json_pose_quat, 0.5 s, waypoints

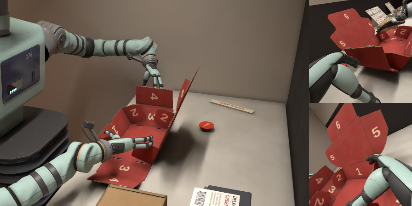R 434 47 894, -15 97 -16, 99 14 -8, 81, tips 13 -31 89, 18 110 90, 3 111 91. L 398 372 895, -8 -42 -90, -80 57 -20, 81, tips 13 11 103, 18 -88 105, 3 -89 105. Base. Camera 783 -838 1467, -26 86 -44, 96 29 0
{"right": {"position": [0.434, 0.047, 0.894], "rotation": [0.508, -0.519, -0.559, -0.400], "gripper": 0.081, "thumb": [0.013, -0.031, 0.089], "index": [0.018, 0.110, 0.090], "middle": [0.003, 0.111, 0.091]}, "left": {"position": [0.398, 0.372, 0.895], "rotation": [0.133, 0.429, -0.876, 0.177], "gripper": 0.081, "thumb": [0.013, 0.011, 0.103], "index": [0.018, -0.088, 0.105], "middle": [0.003, -0.089, 0.105]}, "base": [0.000, 0.000, 0.000]}

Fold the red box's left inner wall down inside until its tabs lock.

{"right": {"position": [0.434, 0.046, 0.892], "rotation": [0.513, -0.521, -0.555, -0.397], "thumb": [0.013, -0.032, 0.089], "middle": [-0.001, 0.110, 0.091]}, "left": {"position": [0.401, 0.357, 0.883], "rotation": [0.125, 0.404, -0.889, 0.174], "index": [0.018, -0.089, 0.104], "middle": [0.003, -0.090, 0.106]}}
